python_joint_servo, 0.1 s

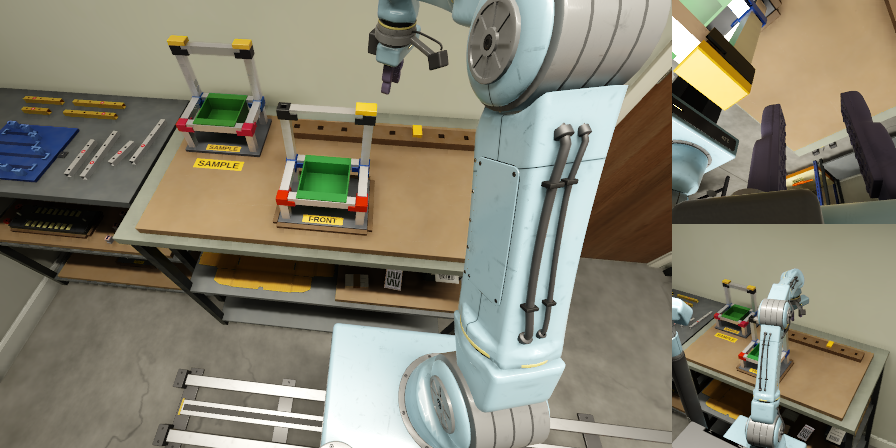R joints -15 27 2 79 -27 89 -75, 577 149 300, 0 0 -100, 91 -42 0, 35. Torso joints 534. Base. Camera 9 192 658, 54 6 -84, 10 -99 0
arm.servo_j([-0.254, 0.465, 0.039, 1.375, -0.473, 1.555, -1.304])
arm.gripper.move(0.035)
torso.move(0.534)
base.move(0.000, 0.000, 0.000)

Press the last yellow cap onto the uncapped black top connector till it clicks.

arm.servo_j([-0.233, 0.538, 0.000, 1.313, -0.449, 1.541, -1.201])
